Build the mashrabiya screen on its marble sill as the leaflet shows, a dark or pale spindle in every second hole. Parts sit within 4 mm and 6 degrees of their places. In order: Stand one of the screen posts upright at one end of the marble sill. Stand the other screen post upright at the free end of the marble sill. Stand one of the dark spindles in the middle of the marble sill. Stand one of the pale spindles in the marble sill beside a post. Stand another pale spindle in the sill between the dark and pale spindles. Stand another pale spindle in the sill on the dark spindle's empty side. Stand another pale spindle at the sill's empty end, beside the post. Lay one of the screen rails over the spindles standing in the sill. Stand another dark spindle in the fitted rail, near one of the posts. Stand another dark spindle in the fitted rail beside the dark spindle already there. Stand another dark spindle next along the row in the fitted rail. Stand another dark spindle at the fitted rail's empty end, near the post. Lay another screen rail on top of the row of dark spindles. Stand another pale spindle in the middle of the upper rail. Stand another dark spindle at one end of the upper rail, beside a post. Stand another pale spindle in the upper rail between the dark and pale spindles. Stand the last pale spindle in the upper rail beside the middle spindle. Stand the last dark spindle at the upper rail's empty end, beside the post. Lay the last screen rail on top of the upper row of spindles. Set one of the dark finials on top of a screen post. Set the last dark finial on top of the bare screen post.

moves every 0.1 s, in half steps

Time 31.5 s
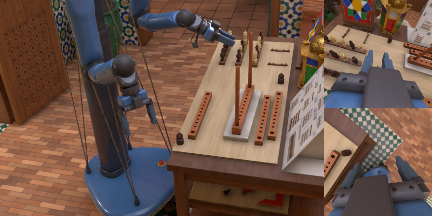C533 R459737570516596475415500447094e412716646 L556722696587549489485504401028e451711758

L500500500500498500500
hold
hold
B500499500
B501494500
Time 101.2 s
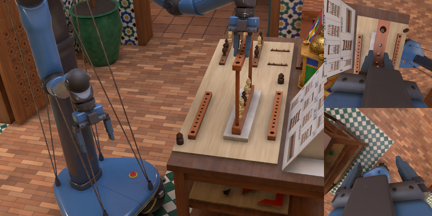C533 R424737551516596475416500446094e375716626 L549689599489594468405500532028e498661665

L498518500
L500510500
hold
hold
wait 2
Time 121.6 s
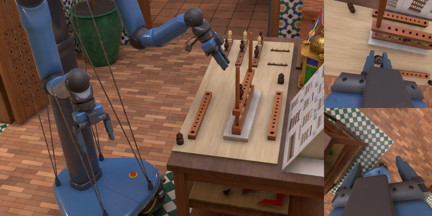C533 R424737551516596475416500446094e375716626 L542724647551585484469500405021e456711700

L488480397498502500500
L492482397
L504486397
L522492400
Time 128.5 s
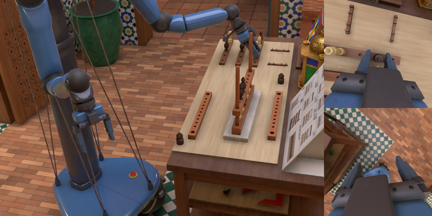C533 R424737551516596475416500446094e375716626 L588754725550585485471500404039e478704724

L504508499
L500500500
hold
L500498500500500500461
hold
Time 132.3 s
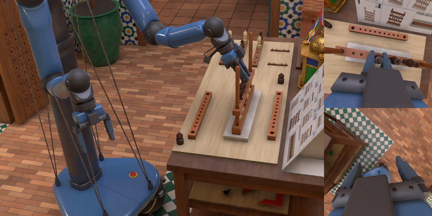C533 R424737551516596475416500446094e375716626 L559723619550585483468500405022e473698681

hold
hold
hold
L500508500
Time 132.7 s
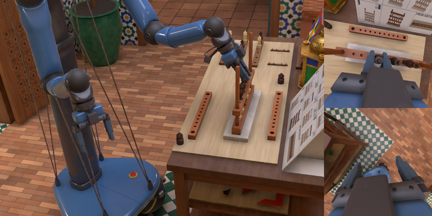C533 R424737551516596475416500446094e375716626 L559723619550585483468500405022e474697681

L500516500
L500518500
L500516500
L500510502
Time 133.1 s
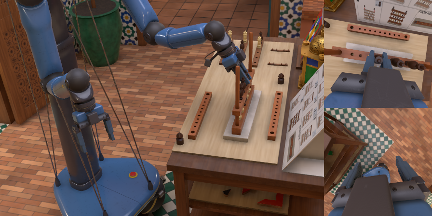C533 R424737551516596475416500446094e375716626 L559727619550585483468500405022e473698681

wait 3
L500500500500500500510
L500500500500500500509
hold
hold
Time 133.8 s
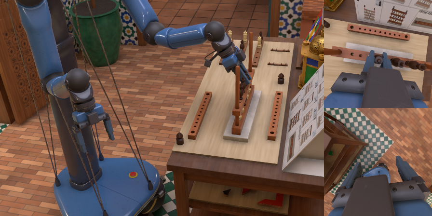C533 R424737551516596475416500446094e375716626 L559727619550585483468500405025e473698682

hold
hold
L491494503
L479486507
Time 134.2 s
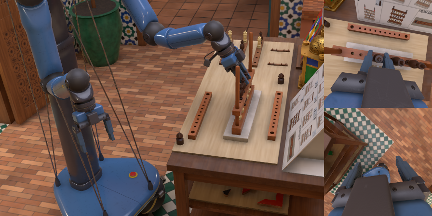C533 R424737551516596475416500446094e375716626 L558726620550585483468500405031e472698682

L461476514
L439464527
L434464546502500500509
L448476571
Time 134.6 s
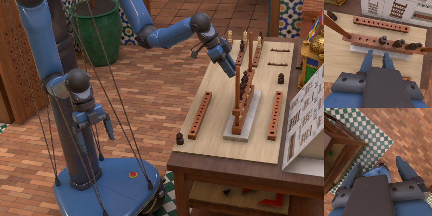C533 R424737551516596476416500446094e375716626 L545719627550585483468500405031e466704686

L472494589500498500500
L492508600
L503518606
L507520606
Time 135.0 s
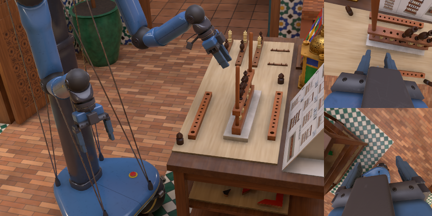C533 R424737551516596475416500446094e375716626 L544721650550585483469499405040e459710699

L508518604
L506518604
L506518604502498500500
L506518604
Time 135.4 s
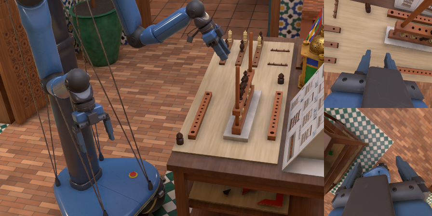C533 R424737551516596475416500446094e375716626 L545725673550585484469500405040e452713709

L506518604
L508518603
L508518604
L506518604500498500500
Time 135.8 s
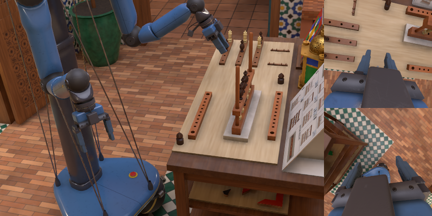C533 R424737551516596475416500446094e375716626 L546729696550585484469500405040e447715715

L506518604
L506520602
L506520602
L506518604
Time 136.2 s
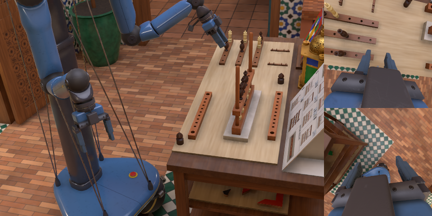C533 R424737551516596475416500446094e375716626 L548734718550585484470499405040e445715719

L506516604502498498500
L506518604
L506522600
L507528596
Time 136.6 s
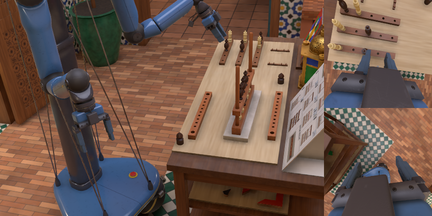C533 R424737551516596475416500446094e375716626 L549738741551585484470500405040e448714723

L504532576
L503530543500498500500
L501522518
L499510506
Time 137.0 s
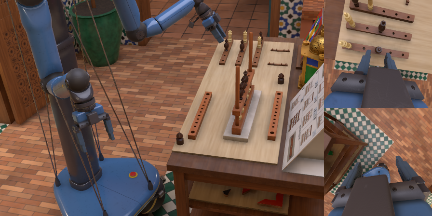C533 R424737551516596475416500446094e375716626 L550744750551585484471500404040e450714726

hold
hold
hold
L507510497
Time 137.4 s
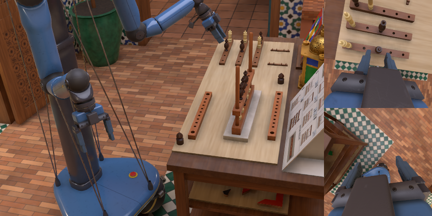C533 R424737551516596475416500446094e375716626 L550744750551585485471500404040e450714726

L513522494
L520534491
L524540492
L521536493
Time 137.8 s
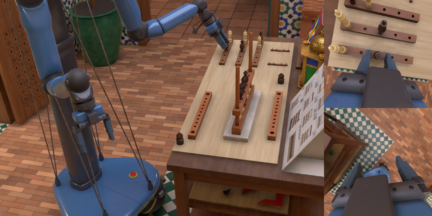C533 R424737551516596475416500446094e375716626 L554752748551585485471500404040e451713726

L515524494
L509512497
hold
hold
L498500500500500500461
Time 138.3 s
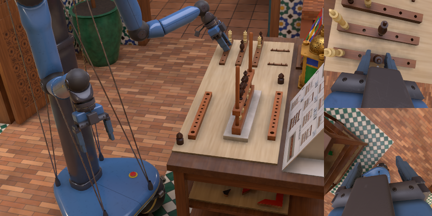C533 R424737551516596475416500446094e375716626 L556755748551585485471500404040e453713726

hold
hold
hold
L500498500
hold
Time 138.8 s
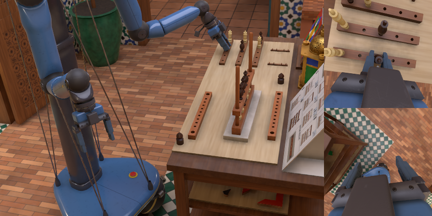C533 R424737551516596475416500446094e375716626 L556755748551585485471500404023e452713726

hold
hold
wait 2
L500484500
L500464498
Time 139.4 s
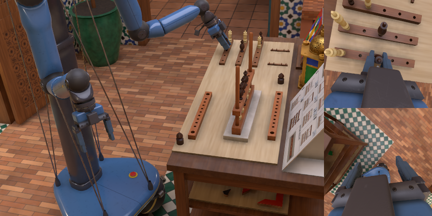C533 R424737551516596475416500446094e375716626 L556752748551585485471500404022e453713726

L498438486
L497422467
L494434436
L492456412
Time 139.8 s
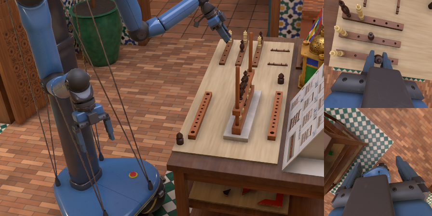C533 R424737551516596475416500446094e375716626 L555738737551585485471500404022e453713725

L490470397500502502500
L490476395
L490480395
L490480395
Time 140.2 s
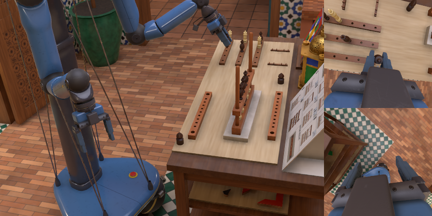C533 R424737551516596475416500446094e375716626 L553733714550585485471500404022e450714719

L491478393500502500500
L491478393
L490480395
L490480395
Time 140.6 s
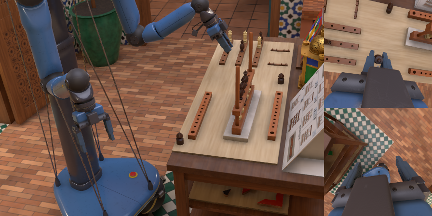C533 R424737551516596475416500446094e375716626 L551728691550585485470501405022e451714715

L491478393498502500500
L491478393
L490478395
L490480395500502502500
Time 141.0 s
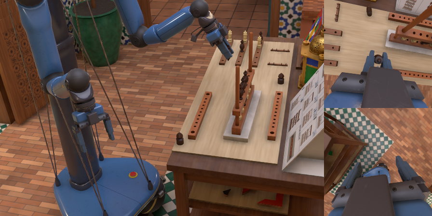C533 R424737551516596475416500446094e375716626 L549724667550585484469500405022e455712708

L492478396
L494480396
L506484396
L524490401500502500500
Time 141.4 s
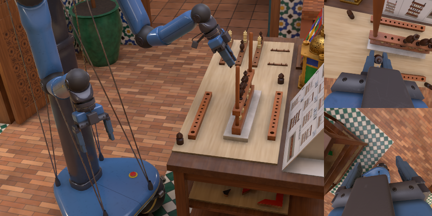C533 R424737551516596475416500446094e375716626 L549720644549586484469500405022e463708697

L546502414
L563512433
L559512459
L542510480
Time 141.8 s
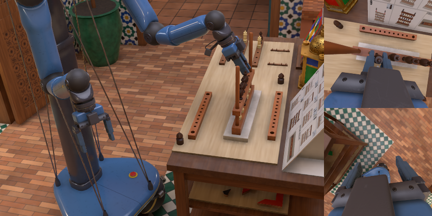C533 R424737551516596475416500446094e375716626 L561722631549586484468501405022e473701687

L521506497
L506500503
hold
hold
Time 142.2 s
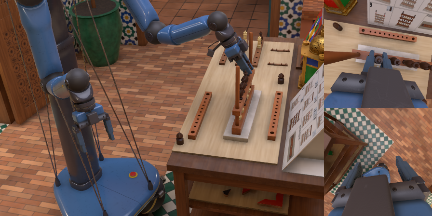C533 R424737551516596475416500446094e375716626 L562723631549586484468500405022e474699686

hold
hold
hold
L500500502
hold
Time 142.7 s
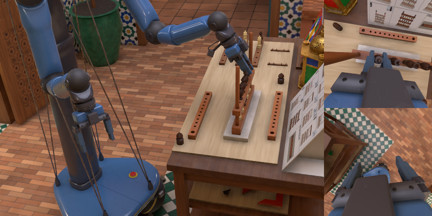C533 R424737551516596475416500446094e375716626 L563723631549586484468500405022e474700686

L500500500
hold
hold
L500508500498500500500
L500514500
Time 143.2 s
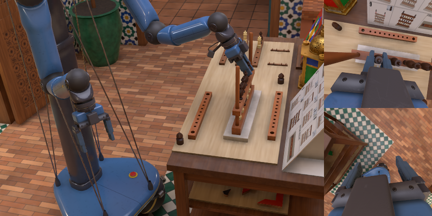C533 R424737551516596475416500446094e375716626 L563724631549585483468500405022e474700687

L500518500
L500516500500500498500
L500510500
hold
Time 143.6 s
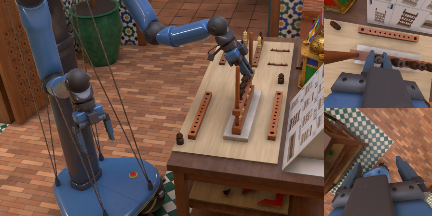C533 R424737551516596475416500446094e375716626 L563727631550585483468500405022e473701687

hold
hold
L500500500500500500510
L500500500500500500508
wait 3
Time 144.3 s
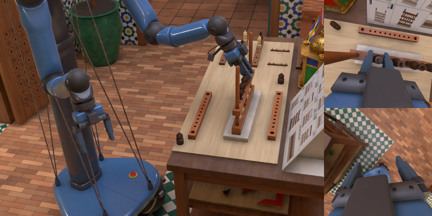C533 R424737551516596475416500446094e375716626 L563727631550585483468500405032e473701687

L500500500
hold
L489492504
L474484508
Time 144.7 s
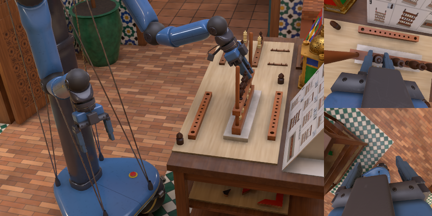C533 R424737551516596475416500446094e375716626 L562726631550585483468500405030e472701688

L451474513500502500500
L426464517500506500516
L421472510500518502500
L430490495500530502500
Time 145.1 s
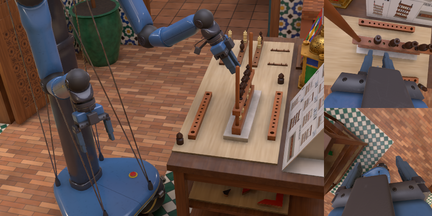C533 R424737551516596475416500446094e375716626 L548720634549585480462500408030e465706692

L446508481502536500500
L459518475502538500500
L468520475500538500500
L470522475500538500500
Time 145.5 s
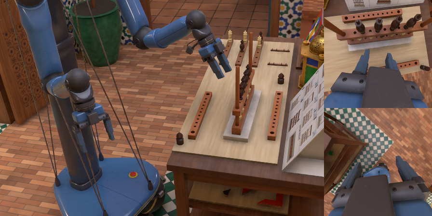C533 R424737551516596475416500446094e375716626 L538723629541585468438500422046e460709695

L470520475500538502500
L469520477502538502500
L471522477502538500500
L472522475500538500500
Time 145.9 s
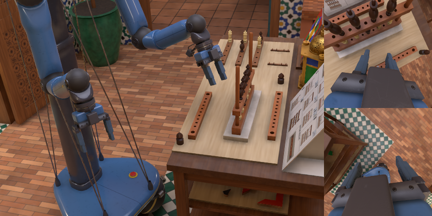C533 R424737551516596475416500446094e375716626 L532728623530586458418501443046e459709696

L471520477500538500500
L471520477500538500500
L469520477500538502500
L469520479500538502500
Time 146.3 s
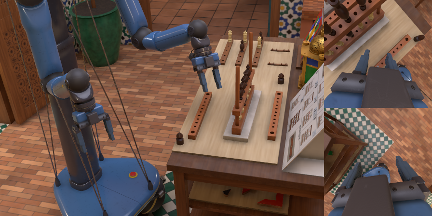C533 R424737551516596475416500446094e375716626 L525733618516586451405500469046e459709696

L469520479500538500500
L469522479500536500500
L469524479502536500500
L469524479502538500500
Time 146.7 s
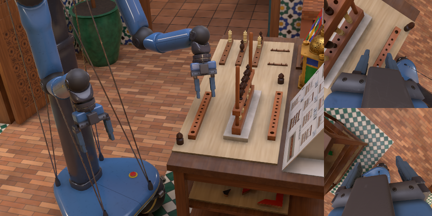C533 R424737551516596475416500446094e375716626 L518738613502586450400500498046e460708694

L469528477500538500500
L467532479500536500500
L472536483500530502500
L481534489500522502500
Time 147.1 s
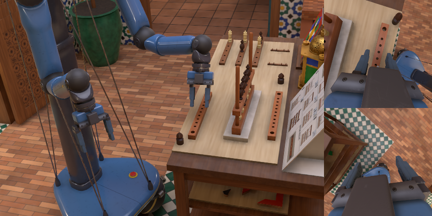C533 R424737551516596475416500446094e375716626 L511745609488586451403500524046e461707692

L491522494500510500500
L496508497
hold
L500500502500500500500
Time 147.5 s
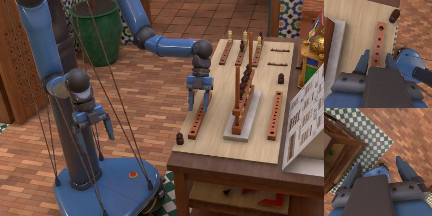C533 R424737551516596475416500446094e375716626 L510748608485586452404500529046e462707691

hold
hold
L501506496
L498518489
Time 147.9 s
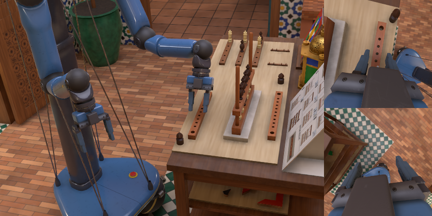C533 R424737551516596475416500446094e375716626 L510749608485586452404500529046e462707691

L495530483
L493540479
L493538479
L495530483
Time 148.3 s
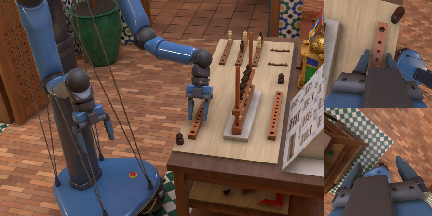C533 R424737551516596475416500446094e375716626 L509757604485586452404500529046e462706689

L498516489
hold
hold
L500500502500500500460
L500500502500500500460
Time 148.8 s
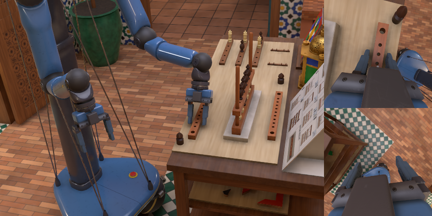C533 R424737551516596475416500446094e375716626 L509759602485586452404500529046e462706688

L500500500500500500460
hold
L500498500500500500460
L500498500500500500490
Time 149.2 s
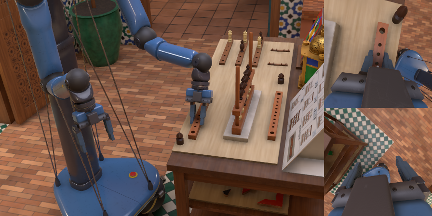C533 R424737551516596475416500446094e375716626 L509759602485586452404500529028e462706688

L500500500500500500490
L500500500500500498490
hold
hold
